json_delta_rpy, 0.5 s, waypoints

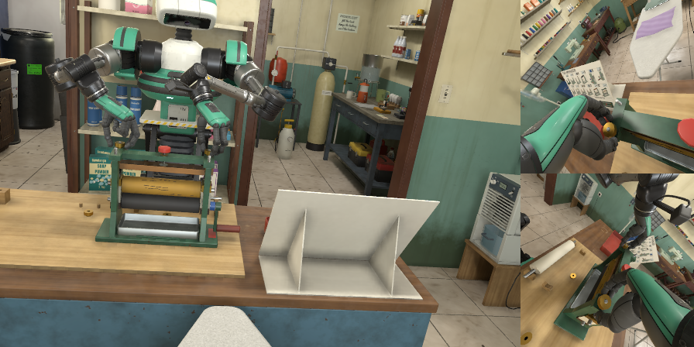R 547 -129 276, 1 -1 -100, -4 100 -1, 30, tips 16 23 125, 24 68 125, 7 68 125, -10 42 57, -22 41 52. L 545 120 278, 1 0 -100, -72 -70 0, 29, tips 15 -24 124, 23 -69 125, 5 -68 125, -10 -42 57, -22 -42 53. Base. Camera 1789 89 630, -94 14 -31, 11 99 12

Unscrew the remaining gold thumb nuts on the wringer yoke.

{"right": {"position": {"x": 0.0, "y": -0.2, "z": 0.6}, "rotation": {"roll": 0.2, "pitch": 0.0, "yaw": -42.5}, "grip": 0.39, "thumb": {"thumb_x": -0.7, "thumb_y": -2.7, "thumb_z": 0.0}, "index": {"index_x": 0.0, "index_y": 4.1, "index_z": 0.0}, "middle": {"middle_x": 0.0, "middle_y": 4.2, "middle_z": 0.0}, "ring": {"ring_x": 0.0, "ring_y": -1.3, "ring_z": 7.7}, "little": {"little_x": 0.3, "little_y": -1.3, "little_z": 6.5}}, "left": {"position": {"x": 0.0, "y": 0.3, "z": -0.5}, "rotation": {"roll": 0.1, "pitch": 0.1, "yaw": -42.5}, "grip": 0.39, "thumb": {"thumb_x": 0.0, "thumb_y": 3.3, "thumb_z": 0.0}, "index": {"index_x": 0.0, "index_y": -4.8, "index_z": 0.0}, "middle": {"middle_x": 1.0, "middle_y": -4.6, "middle_z": 0.0}, "ring": {"ring_x": 1.0, "ring_y": 3.0, "ring_z": 7.2}, "little": {"little_x": 1.2, "little_y": 2.5, "little_z": 6.1}}, "base": {"forward": -0.1, "left": 0.1, "turn_left": 0.0}}
